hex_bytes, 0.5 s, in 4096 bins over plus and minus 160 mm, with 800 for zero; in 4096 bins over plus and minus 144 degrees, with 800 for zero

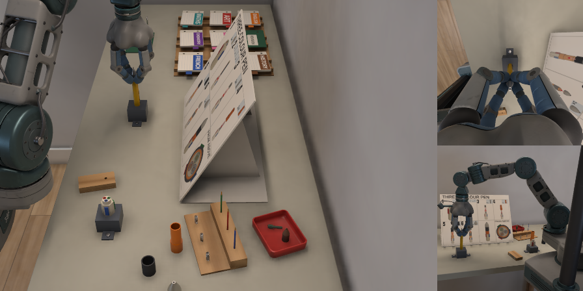R -206 670 1149, 0 100 0, 71 0 -71, 9, tips 0 -14 156, 14 0 157, 0 14 157, -14 0 157. Camera 798, 1 61 79, 100 -1 0

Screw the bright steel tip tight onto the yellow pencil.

800802805800800811D678007338399108068598009018536E9806859
